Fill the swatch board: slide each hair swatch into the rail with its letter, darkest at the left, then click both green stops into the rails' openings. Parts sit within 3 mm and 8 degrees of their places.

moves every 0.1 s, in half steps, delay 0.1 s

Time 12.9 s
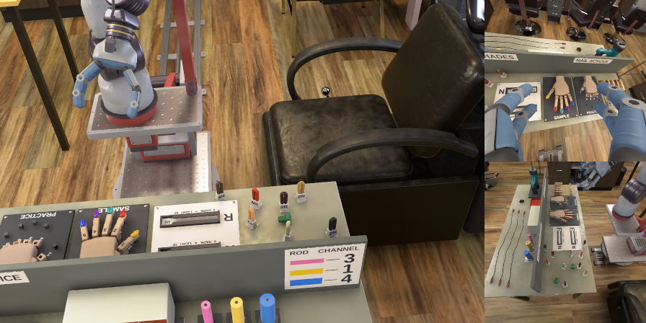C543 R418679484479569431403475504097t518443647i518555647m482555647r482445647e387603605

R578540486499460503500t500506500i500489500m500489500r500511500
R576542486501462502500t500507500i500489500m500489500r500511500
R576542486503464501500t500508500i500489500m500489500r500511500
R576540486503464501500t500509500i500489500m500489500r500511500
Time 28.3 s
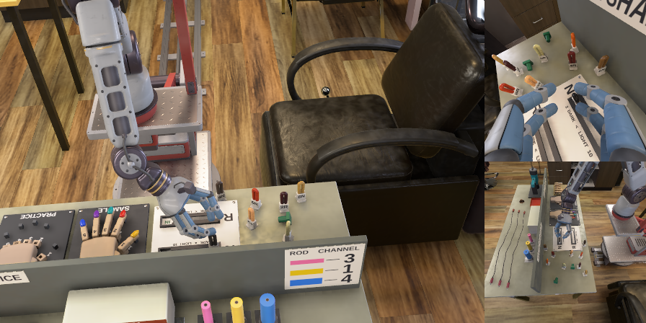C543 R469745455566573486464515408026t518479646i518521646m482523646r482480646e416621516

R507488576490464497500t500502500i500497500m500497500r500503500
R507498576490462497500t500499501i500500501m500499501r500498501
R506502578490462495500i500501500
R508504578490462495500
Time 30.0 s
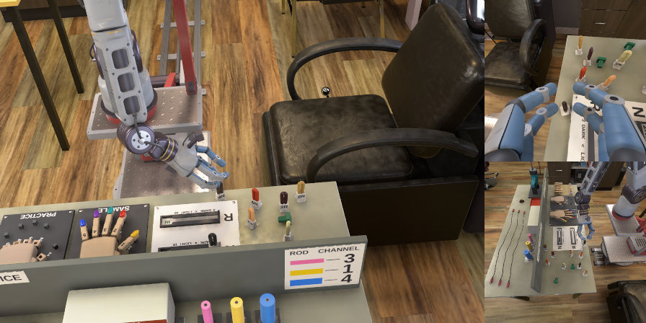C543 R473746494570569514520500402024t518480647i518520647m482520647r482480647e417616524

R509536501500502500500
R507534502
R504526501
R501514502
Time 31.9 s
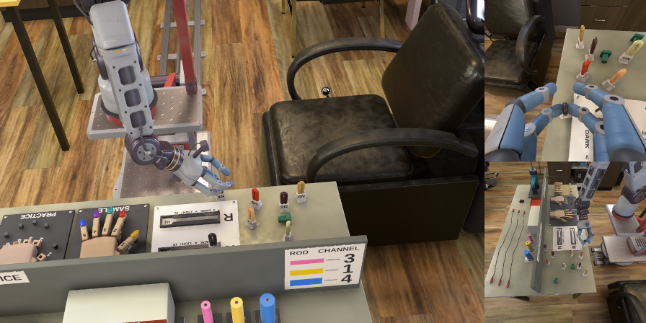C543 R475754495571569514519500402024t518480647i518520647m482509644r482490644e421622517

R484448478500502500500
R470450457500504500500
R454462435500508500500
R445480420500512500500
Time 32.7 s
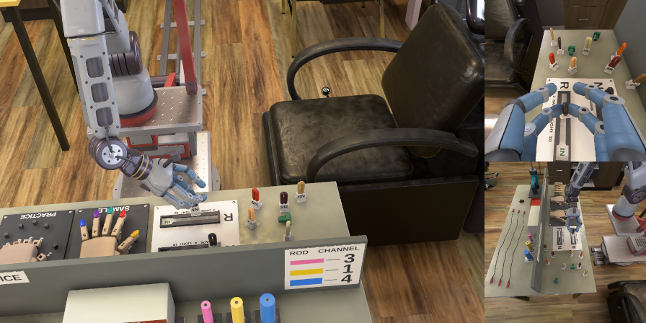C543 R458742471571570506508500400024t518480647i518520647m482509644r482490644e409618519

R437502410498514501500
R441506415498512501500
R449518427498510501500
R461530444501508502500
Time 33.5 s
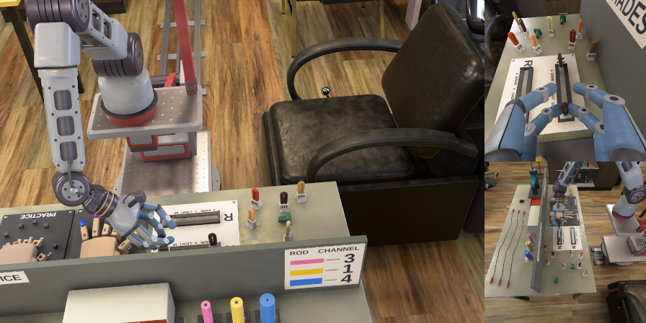C543 R441749447571571498497500400024t518480647i518520647m482509644r482490644e399629506

hold
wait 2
R500502500497500499500
R500506500
R500510500
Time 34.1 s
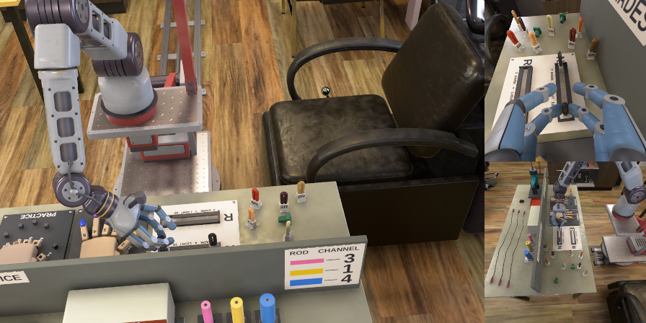C543 R441750447571571497497499400024t518480647i518520647m482509644r482490644e399630505

R501512502
R501512502
R500512500
R500510500
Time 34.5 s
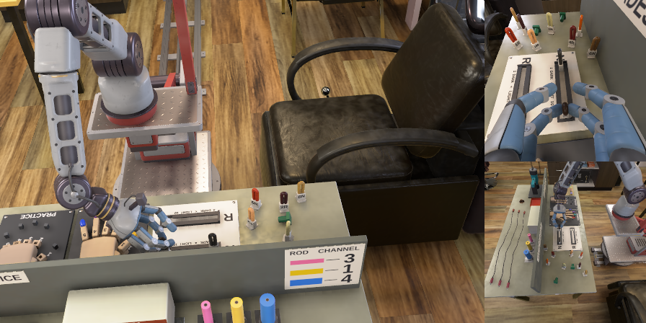C543 R441752448571570497497498400024t518480647i518520647m482509644r482490644e399631504

R500498500
hold
hold
hold
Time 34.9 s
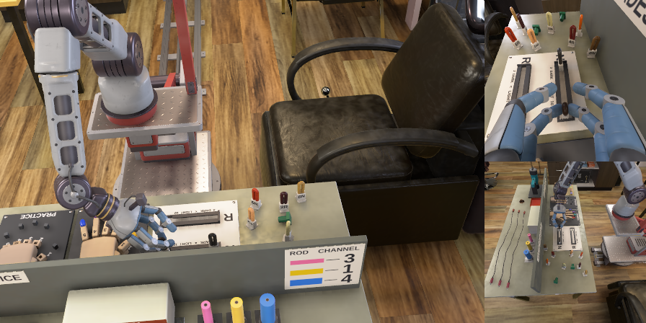C543 R441752447571570497497498400024t518480647i518520647m482509644r482490644e399631504

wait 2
Rm500495498r500506498
Rm500499500r500501500
Rt500499500i500501500m500501500r500499500
hold
Rt500498500i500502500m500501500r500499500
Rt500498500i500502500r500499500
Rt500495500i500505500m500505500r500494500
Ri500505500m500511501r500489501
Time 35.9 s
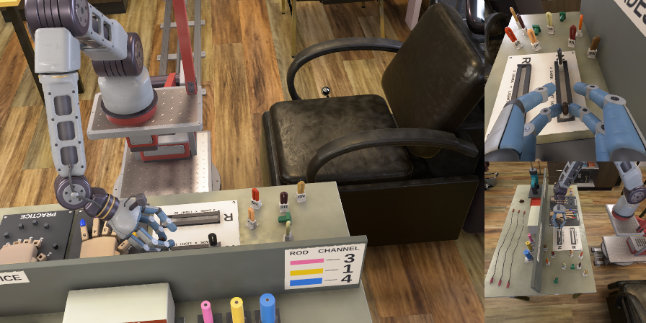C543 R441752448571570497497498400027t518478647i518521647m482511644r482488645e399631504

Rt500498500i500503500m500512502
Rr500492502
Rm500505501
Rr500497501
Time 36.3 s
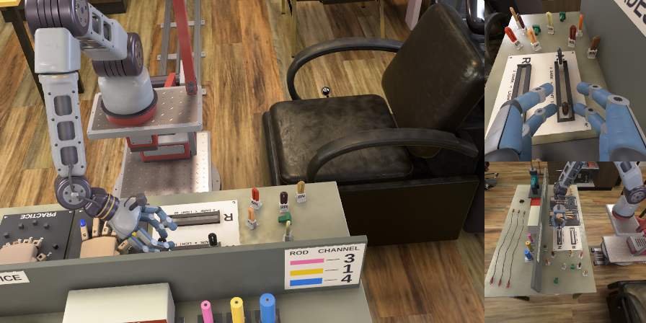C543 R441752448571570497497498400035t518475647i518525647m482522646r482478646e399631504

R494504502503504501500m500502500
R483510506504510501500
R475516509509520501500
R478516510513528502500
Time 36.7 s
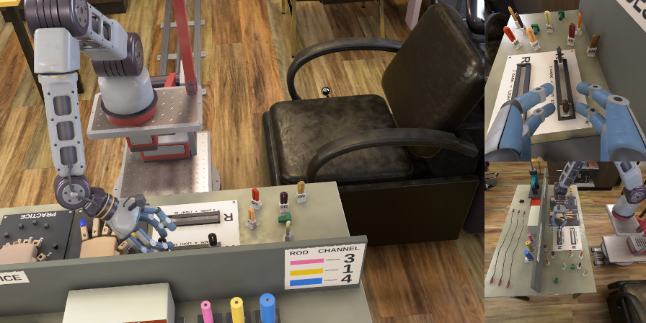C543 R440753448571571496494500400035t518475647i518525647m482525646r482475647e398631504

R486516509518536502500
R492516507518538502500
R498516507518538502500
R503516508517538500500
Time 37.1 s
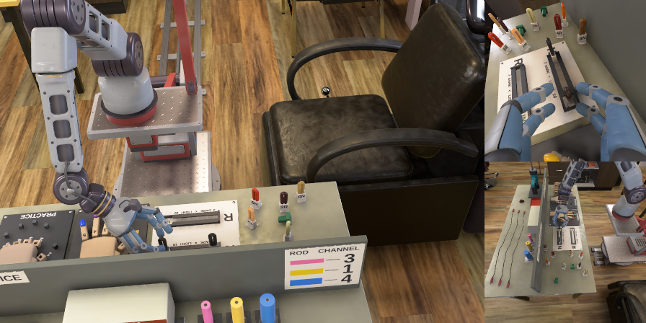C543 R436756449568572487471510405035t518475647i518525647m482525646r482475647e397630505

R509512507513530502500
R515508506507516502500
R526502502
R537502502
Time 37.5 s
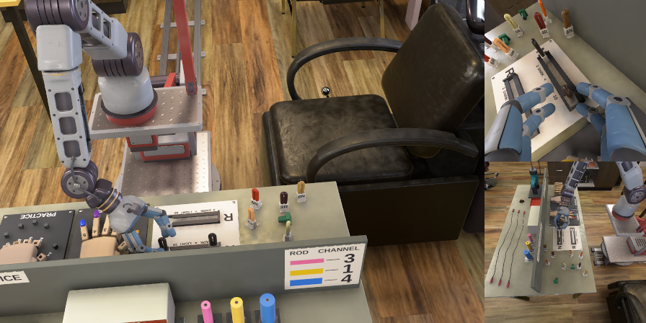C543 R438759450564574481453518414035t518475647i518525647m482525646r482475647e399629506

R549500502
R558500503
R563500504
R563502504
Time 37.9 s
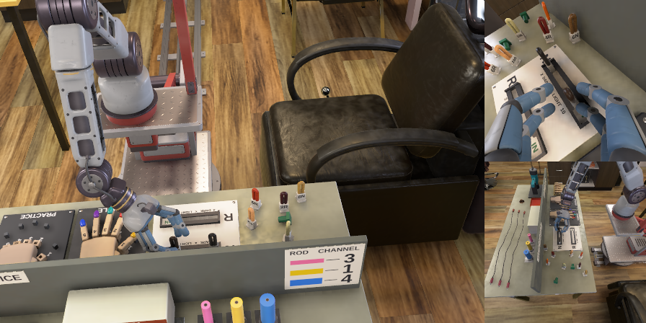C543 R447759451564574481453518414035t518475647i518525647m482525646r482475647e405629507

R559502505
R554502503
R544500504
R532500502
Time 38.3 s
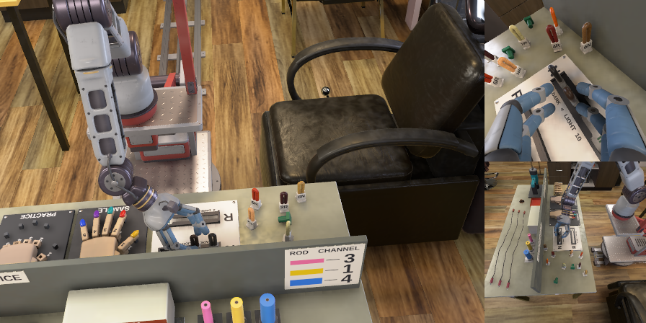C543 R459759452564574481453518414035t518475647i518525647m482525646r482475647e413629507

R518500502
R508500499
hold
Rm500498500
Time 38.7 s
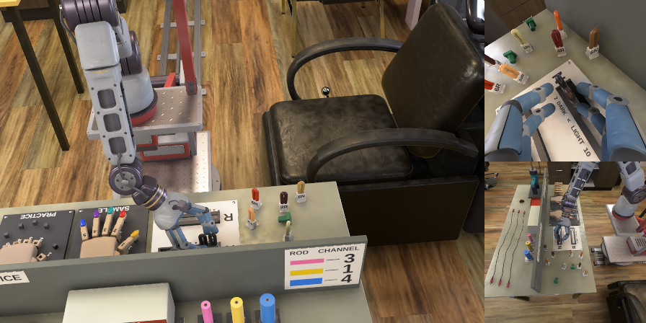C543 R464759452564574481453518414035t518475647i518525647m482526646r482475647e415629507

hold
R500498500t500503499i500498500m500500501r500502500
R496482499t500505499i500495500m500501500r500504500
R492462501500502500500t500507498i500491498m500491498r500509498
R492444501498514501500t500506498i500491497m500489497r500509497
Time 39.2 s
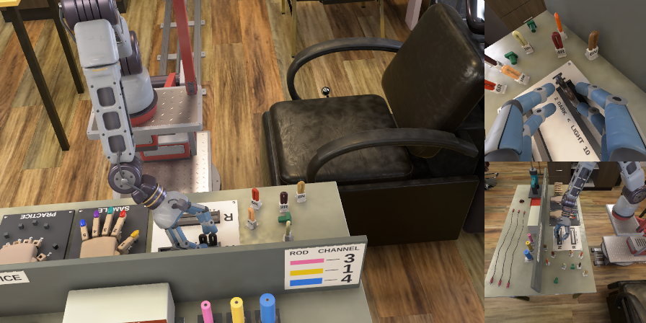C543 R463757452564574480453518414029t518478646i518523647m482527647r482477647e415628508

R497438499494526502500t500506498i500491497m500488497r500509497
R507442491491534503500t500498501i500502501m500502501r500497501
R517454481491538503500i500503502m500503502r500497502
R529470473491540505500t500496502i500506502r500494502
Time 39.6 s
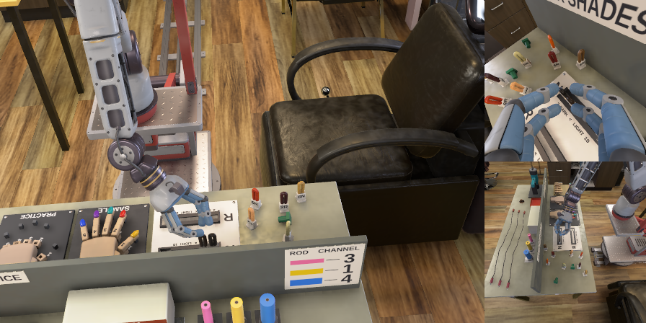C543 R463745450558574466438514423018t518482645i518516645m482518645r482484645e415619519

R532482465491540505500i500503501r500497501
R534492465491538505500
R531498466491534505500
R530502471493530505500
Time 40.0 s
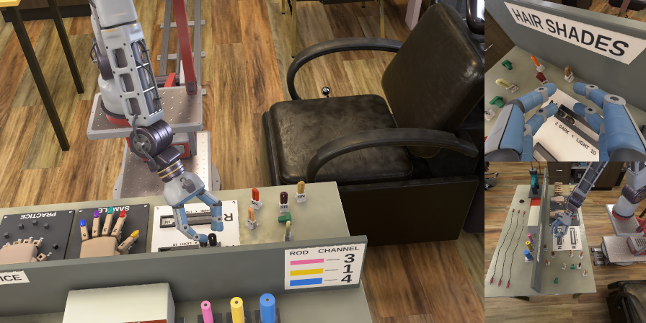C543 R469742443545573448419508442025t518479647i518520646m482521646r482480646e422617524

R527504474495528504500
R525504474495528504500
R523506475496526506500
R524506473496526506500
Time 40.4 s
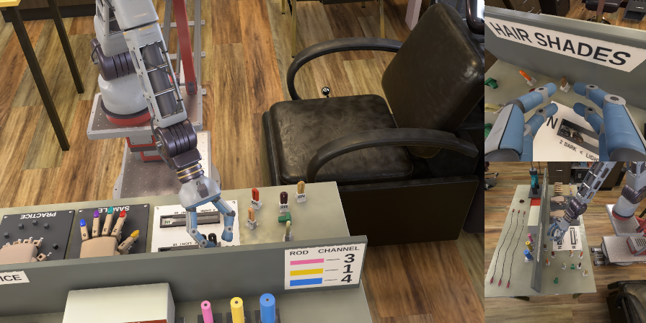C543 R475743438531572438409504458025t518479647i518520646m482521646r482480646e429619524

R524508473496526506500
R524510473497518503500
R521510476499510503500
R514508485
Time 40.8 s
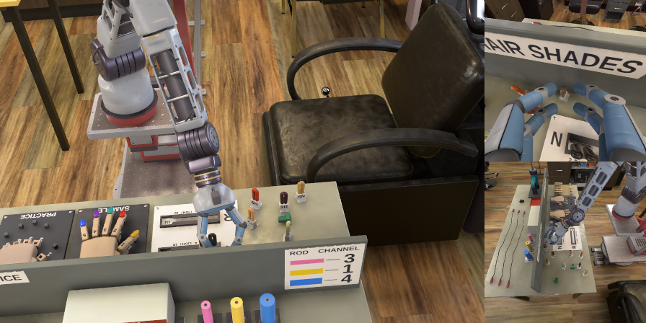C543 R480744432520571433404501471025t518479647i518520646m482521646r482480646e437623523

hold
hold
hold
R501512496500504500500t500501500
R504526492500506500500
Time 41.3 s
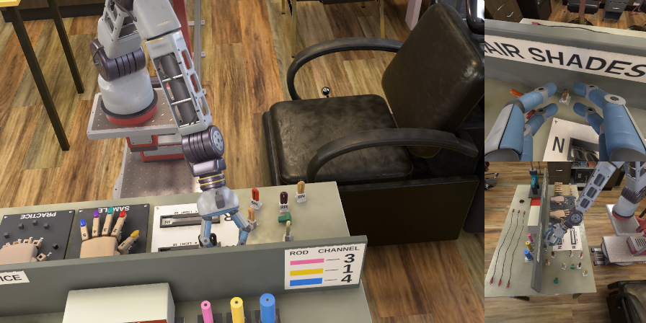C543 R481745431519572433404500472025t518479647i518520646m482521646r482480646e438625521

R506540492500508500500
R504542492498510501500
R504546494498510501500
R504544494500508500500
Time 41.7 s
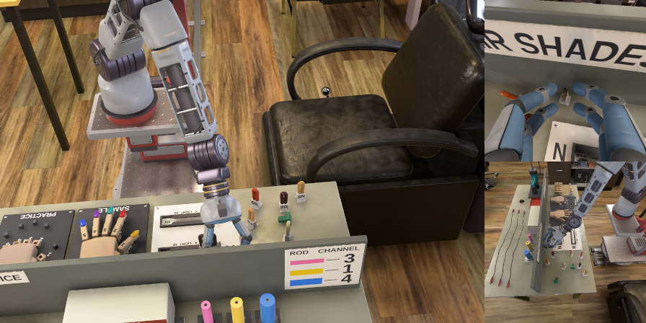C543 R481752429516571432403500478024t518480647i518520646m482521646r482480646e442629518

R503536497
R501526497
R500514500
hold
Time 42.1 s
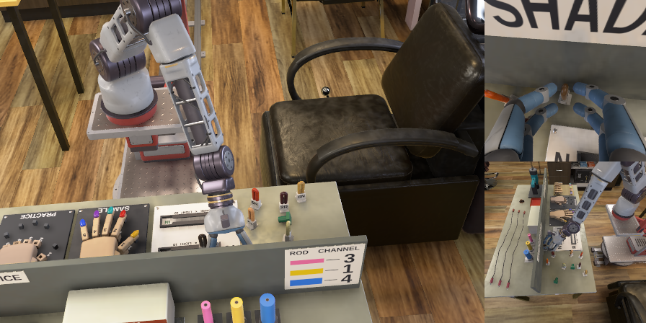C543 R482759429513572431402500481024t518480647i518520646m482521646r482480646e446635514

hold
hold
Rt500510500i500489498
Ri500488497
Ri500488497
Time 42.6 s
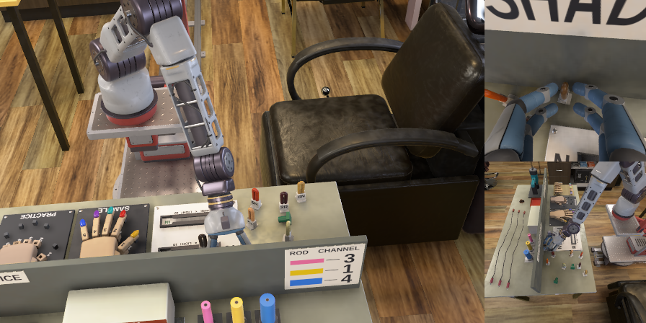C543 R482760429513572431402500481015t518485647i518516646m482521646r482480646e446635514

Ri500489496
Rt500502499i500489495
Rt500504499i500489495
Rt500506498
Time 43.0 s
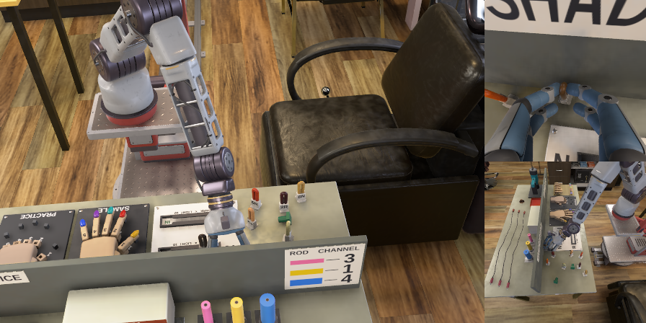C543 R482760429513571431402500481004t518488647i518508643m482521646r482480646e446635514

Rt500509498i500491496
Rt500511497
Rt500513496
hold
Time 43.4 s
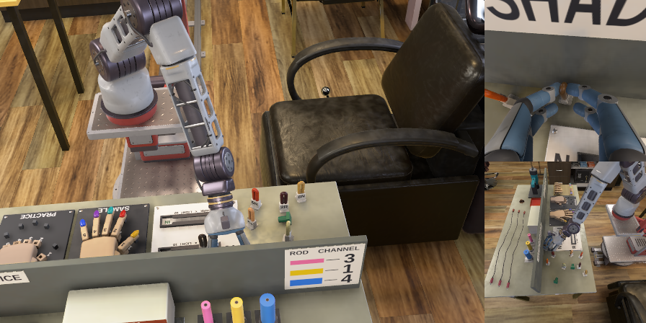C543 R482760429513571431402500481003t518490648i518509644m482521646r482480646e446635514

hold
R499480504
R498460507500498500500
R489440512499488498500
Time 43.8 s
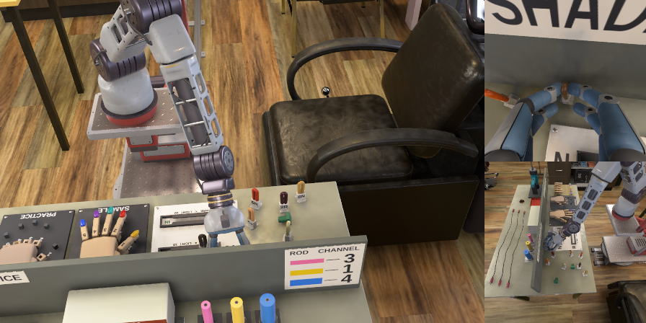C543 R482757429513571431402500481003t518491648i518510644m482521646r482480646e445634514

R482442515499478498500
R476450515499472498500
R474468511500470500500
R474482509502470499500
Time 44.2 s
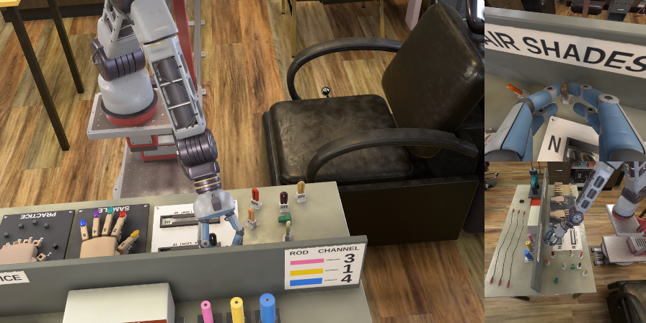C543 R479747432524571434406501466003t518491648i518510644m482521646r482480646e437625520

R474486509502470499500
R472490510502468499500
R470492510500468500500
R468496511499466498500
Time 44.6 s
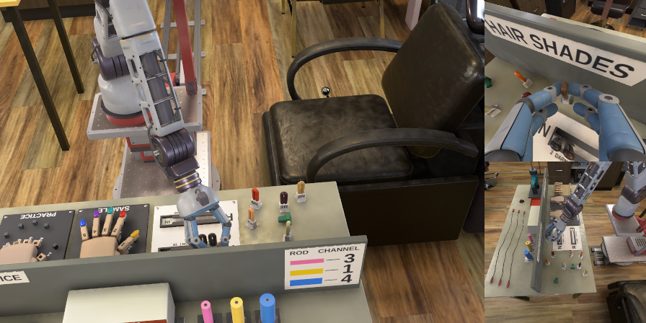C543 R473744434537571441415501447003t518491648i518510644m482521646r482480646e429622520

R467496509501464497500
R462500511502462499500
R460500512502460499500
R458500512501458497500
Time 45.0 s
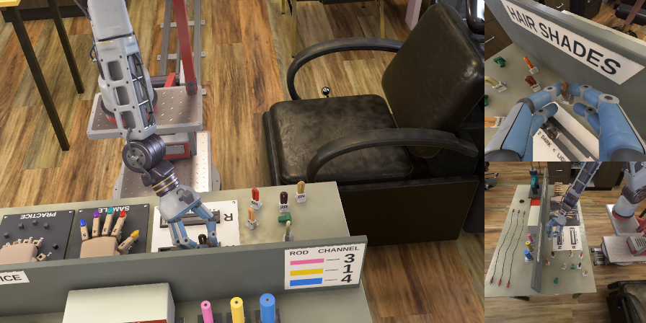C543 R466743436551571452430501428003t518491648i518510644m482521646r482480646e420621518

R458502512501458497500
R458502512502458499500
R458500512502458499500
R457500511502458499500
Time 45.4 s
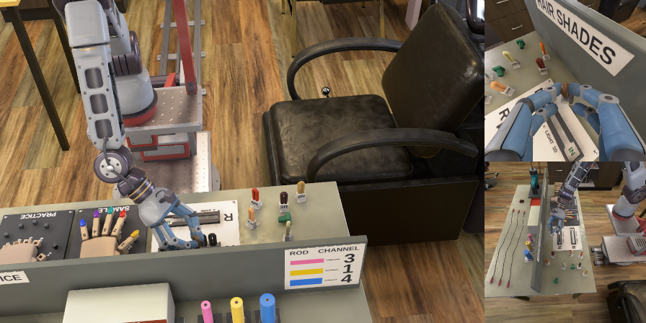C543 R458743439563571469454502411003t518491648i518510644m482521646r482480646e411622514

R457500511502458499500
R457500511502460499500
R457502511502460499500
R457504511502458499500
